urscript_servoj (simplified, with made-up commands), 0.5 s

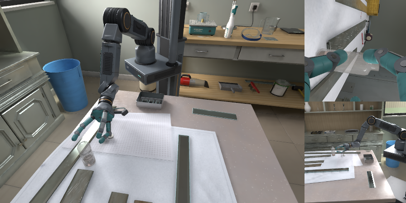R joints -39 61 95 -4 -64 56, 602 538 88, 54 82 -21, 52 -12 85, 66, tips 0 -21 146, 18 10 147, -71 41 146. Torso joints 445. Camera 657 985 546, -45 -67 -59, -83 56 0
servoj([-0.6836, 1.0566, 1.6537, -0.0662, -1.1185, 0.9812])
rq_move(136)
set_thumb([0.000, -0.021, 0.146])
set_index([0.018, 0.010, 0.147])
set_middle([-0.071, 0.041, 0.146])
set_torso([0.445])

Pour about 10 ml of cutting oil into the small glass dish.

servoj([-0.6901, 1.1637, 1.4403, -0.1248, -1.0000, 0.9885])
set_thumb([0.000, -0.021, 0.147])
set_index([0.018, 0.010, 0.146])
